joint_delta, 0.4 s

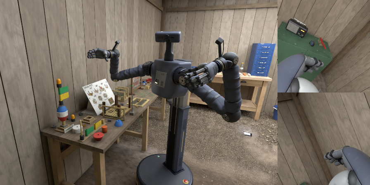R joints 62 45 -26 125 -136 61 -86, 554 -120 1338, 46 83 -31, 86 -33 39, 96, tips 15 -12 123, 21 106 124, 4 106 125, -13 107 122, -28 104 102. L joints -15 59 85 125 95 -91 83, 339 453 1297, 63 -69 -36, -71 -70 9, 96, tips 15 12 123, 21 -106 124, 4 -106 125, -13 -107 122, -28 -104 102. Torso joints 717. Base. Camera 900 956 1428, -50 -81 -29, -85 52 2

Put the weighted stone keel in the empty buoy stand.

L500500500501500500501500 B500500359
